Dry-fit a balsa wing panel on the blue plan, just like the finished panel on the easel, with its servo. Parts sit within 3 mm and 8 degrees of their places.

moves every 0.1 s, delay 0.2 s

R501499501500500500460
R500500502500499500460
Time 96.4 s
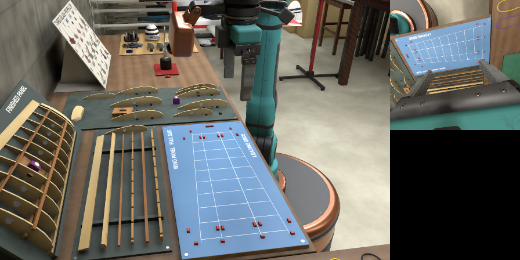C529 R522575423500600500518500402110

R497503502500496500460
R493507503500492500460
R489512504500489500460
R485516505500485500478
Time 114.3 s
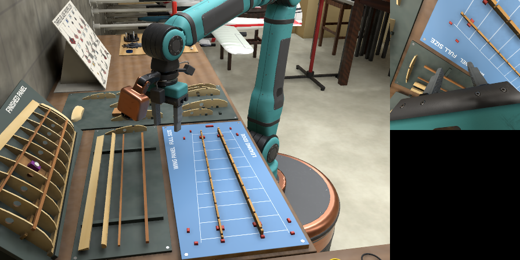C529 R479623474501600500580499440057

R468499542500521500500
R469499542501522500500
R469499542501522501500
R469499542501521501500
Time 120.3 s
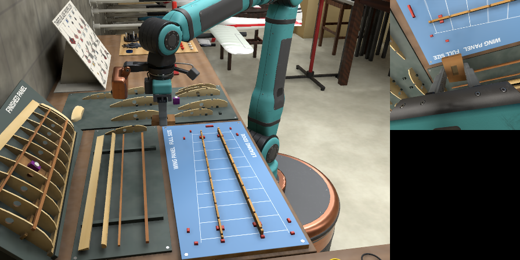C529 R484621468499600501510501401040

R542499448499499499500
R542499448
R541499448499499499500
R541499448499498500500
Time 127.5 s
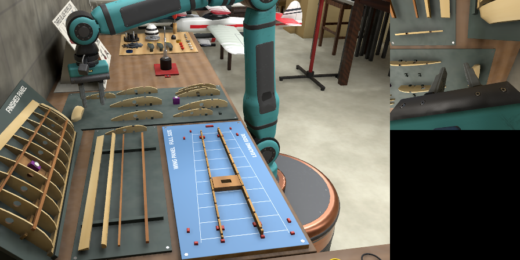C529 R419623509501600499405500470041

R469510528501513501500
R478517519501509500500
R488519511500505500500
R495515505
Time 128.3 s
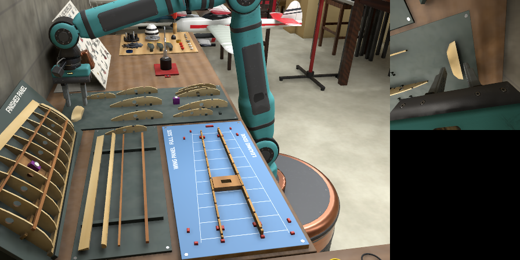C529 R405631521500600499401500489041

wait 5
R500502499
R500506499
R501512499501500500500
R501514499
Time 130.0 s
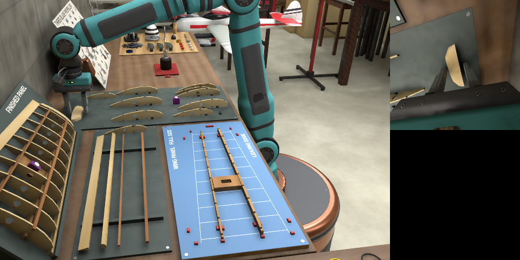C529 R405637520500600500401500489027

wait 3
R501492501
R501484501
R501472500
R502465500500499500500
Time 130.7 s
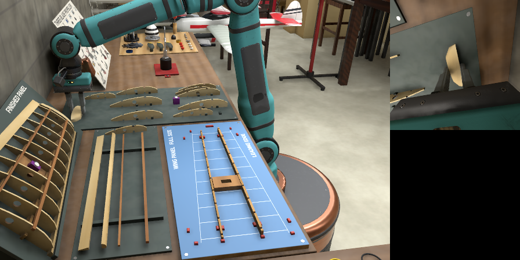C529 R405636521500600500401500489025

R510462498500496500500
R520466496500492500500
R531477492500487500500
R540489490500484500500
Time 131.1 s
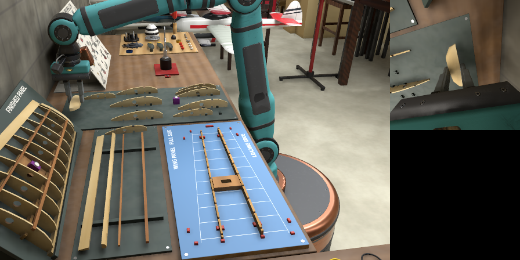C529 R406624520500600501401500486025

R546497488500481500500
R551499487499479500500
R553499486499478500500
R554499487500478500500
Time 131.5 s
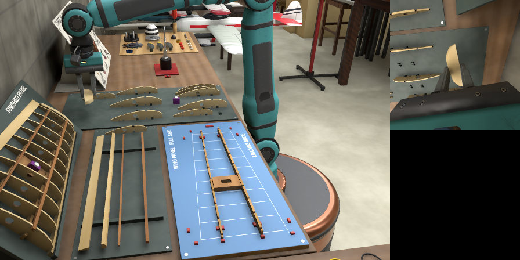C529 R421620516500600501406500465025

R554499487500478500500
R553499487500478499500
R553498487499478499500
R553498487500478499500
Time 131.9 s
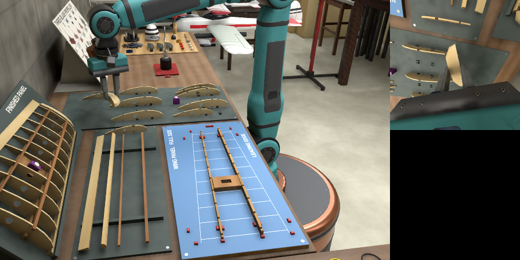C529 R441620511499600501420500440025

R554499487500478500500
R553499487500478500500
R553499487499478499500
R553499487499478499500
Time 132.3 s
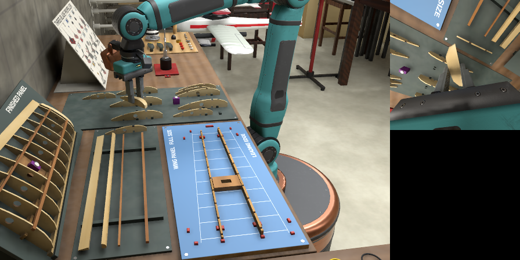C529 R460620506499600501440500420025

R554499487499478499500
R554498487499478500500
R553498487500478500500
R553499487500478499500
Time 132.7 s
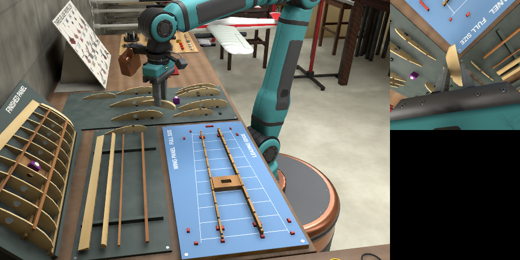C529 R480620501500600500466500406025

R552499486500478499500
R552500487499479499500
R547503488499481499500
R541508490499484499500
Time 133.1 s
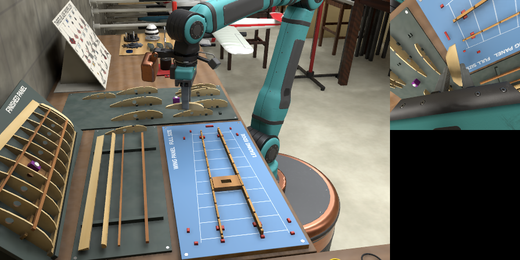C529 R499620496499600501494501400025

R528518493499489499500
R517526495499493500500
R508526498
R503520499
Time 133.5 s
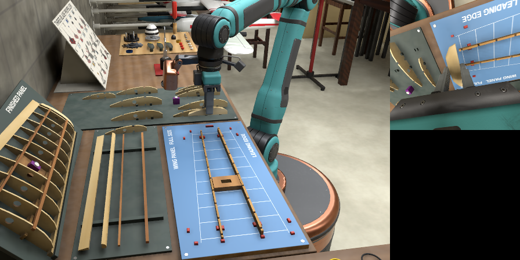C529 R513625493500600500513500401025

R501510500
hold
hold
hold
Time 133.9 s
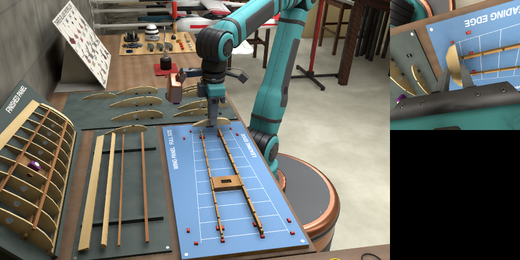C529 R514632493500600500514500401025

R500503500
R499507499501500500500
R499508499
R500507499
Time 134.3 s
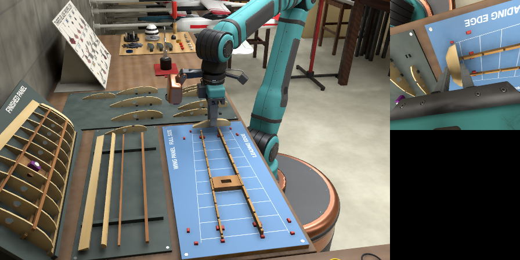C529 R514633493500600500514500401025

R501505500
R501505500
hold
hold
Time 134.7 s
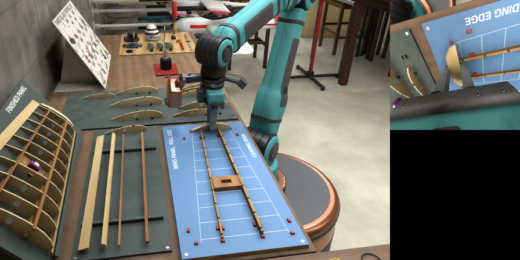C529 R513635492500600500514500401025

hold
R501499501500500499510
R501499501500500499508
hold
hold
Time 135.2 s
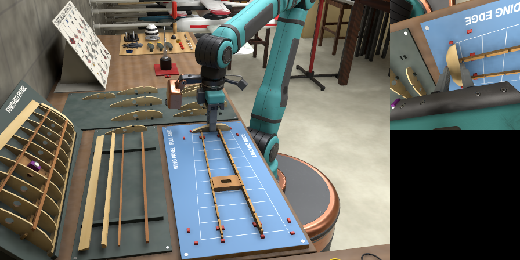C529 R513636493500600500514500401035

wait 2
R501494500
R501487500
R500477502
R500471507500500501484
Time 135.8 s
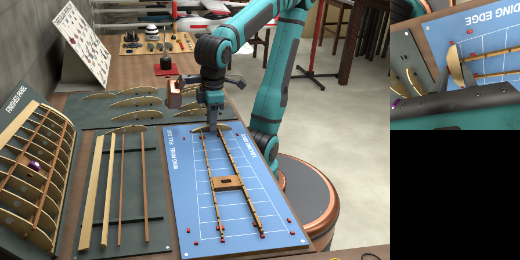C529 R513635493501600500514500401033

R500474518
R499481531
R498489542
R498495550
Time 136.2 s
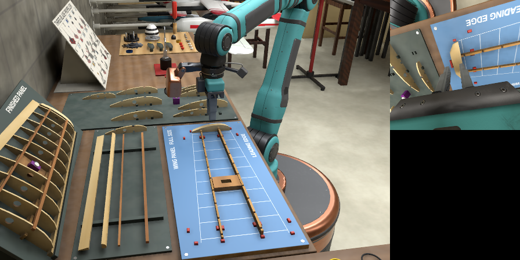C529 R513626497500600500514500401017

R497498554
R497500556
R497500555
R497500552
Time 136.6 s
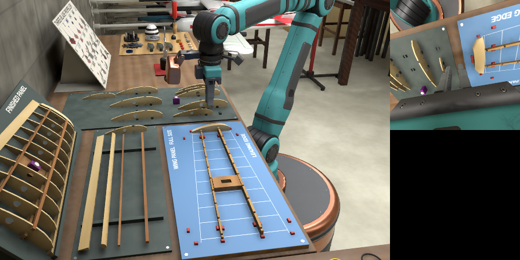C529 R512624515500600500514500401017

R497500550
R497500547
R497500545
R497500544
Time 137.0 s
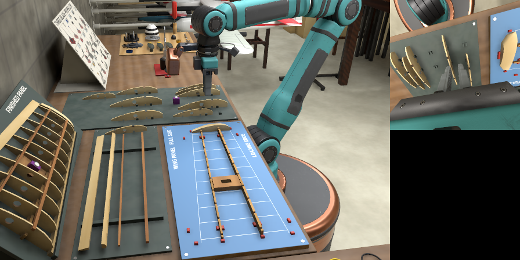C529 R511624534500600499514499401017

R497500543
R497502540
R497507535
R497511528
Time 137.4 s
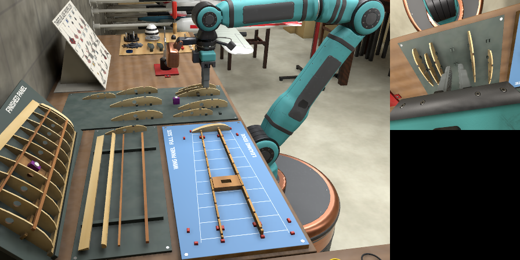C529 R510624550500600499514499401017

R498512517
R499510508
R499506503
hold
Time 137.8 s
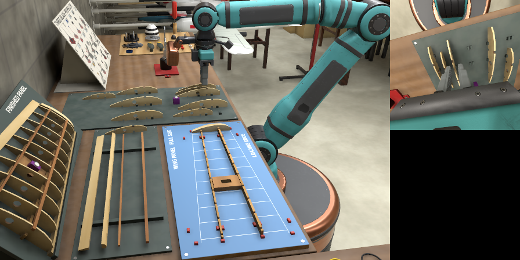C529 R509628559500600500514500401017

hold
hold
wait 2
R499500500
hold
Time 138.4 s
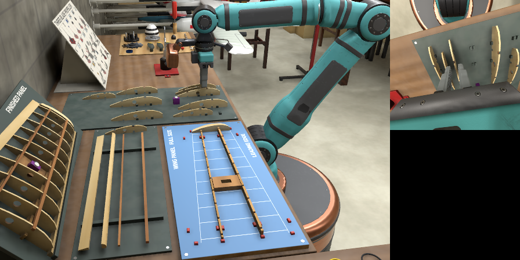C529 R509629559500600500514500401017

hold
hold
R500506500
R500513500
R499517500
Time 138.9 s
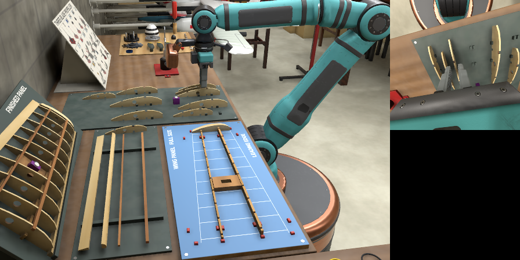C529 R509629559500600500514500401017

R499515500
R499509500
hold
hold
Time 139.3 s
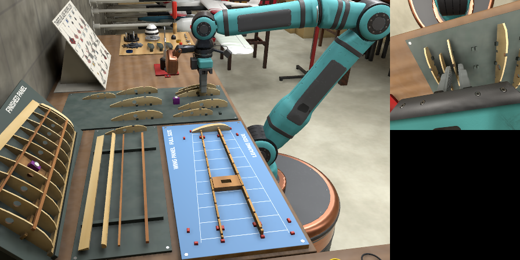C529 R508635559500600500514500401017

R500499500499500500483
hold
hold
hold
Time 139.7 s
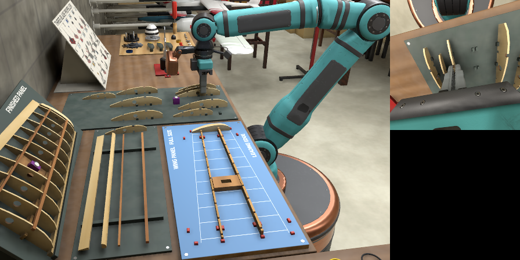C529 R508635559500600500514500401002

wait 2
R500494500
R500487500
R500477500
R500469499
R501464492
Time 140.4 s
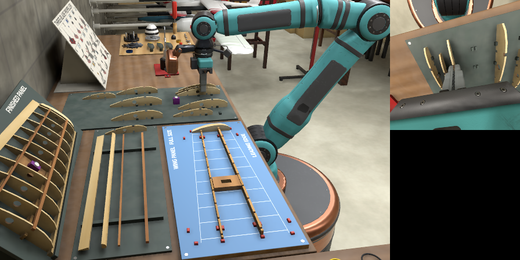C529 R508632559500600500514500401002

R502465484
R503476473
R504488465
R505496460
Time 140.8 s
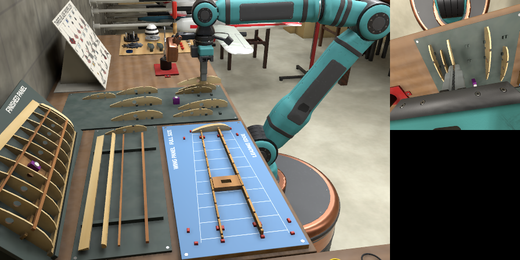C529 R509620555500600500514500401002

R505499458
R505500458
R505500456
R505500454
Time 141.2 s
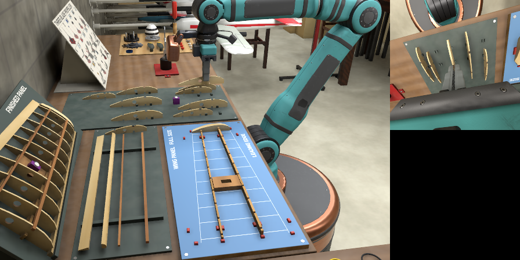C529 R511618541500600501514501401002

R505500452
R505501450
R506501447
R507500443
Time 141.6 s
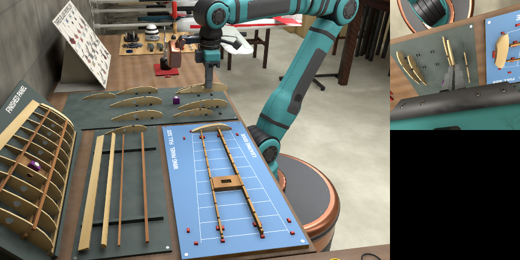C529 R513618524499600501515501401002

R507500439
R508500436
R508501435500500499500
R508501435
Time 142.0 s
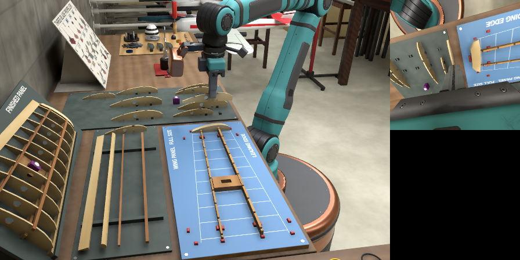C529 R515618503499600501515501401002

R508501435
R508500435
R508500436
R508500436
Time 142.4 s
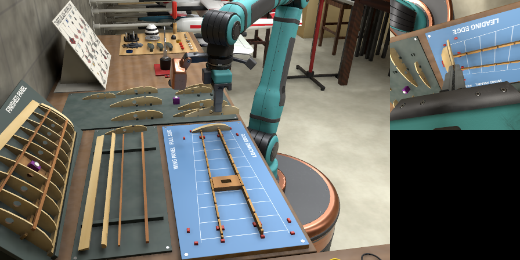C529 R518618480499600501515501401002

R509501436
R509500436
R509500436
R508500437
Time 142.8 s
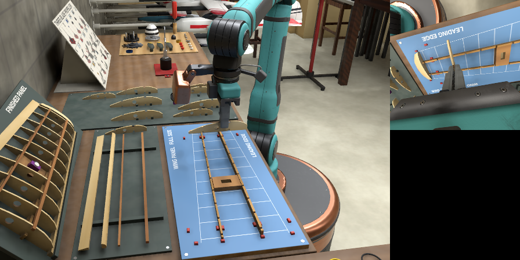C529 R521618456500600501515501401002

R507500438
R507502443
R506506449
R505514462
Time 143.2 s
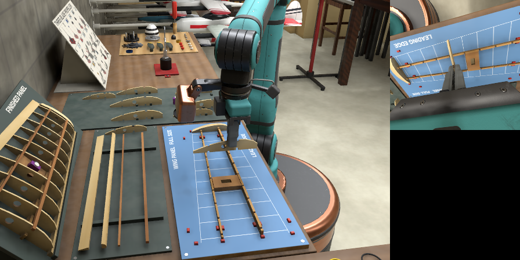C529 R523618433500600501515501401002

R503523477
R502526490
R501521497
R501512500
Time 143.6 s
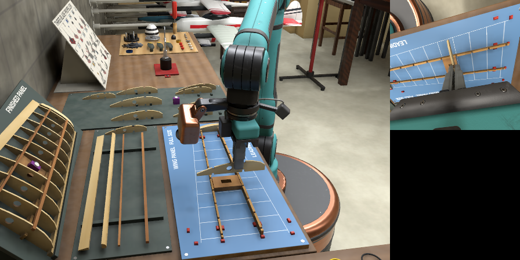C529 R525626419500600501515501401002

R501505501
hold
hold
hold
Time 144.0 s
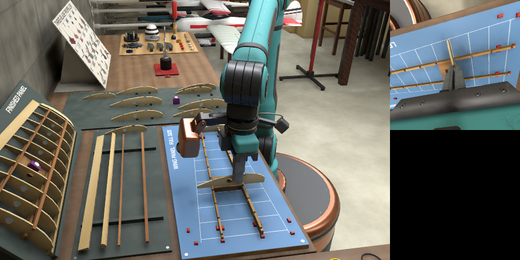C529 R525629419500600501514501401002

hold
hold
R501498502
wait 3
R501502501
R501505500
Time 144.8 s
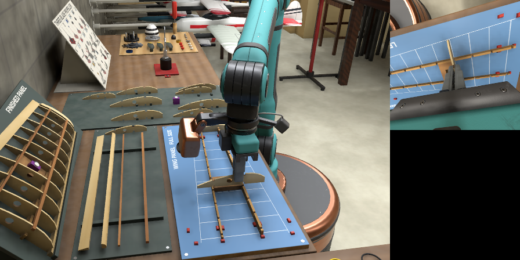C529 R525629419500600501515501401002

R501507500
R500506501
R500504501
R501503501
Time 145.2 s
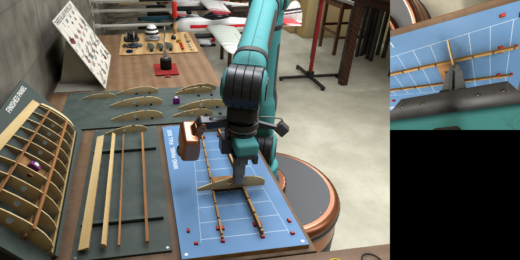C529 R525632419500600501515501401002

R501503501
R501503501
hold
R501500501
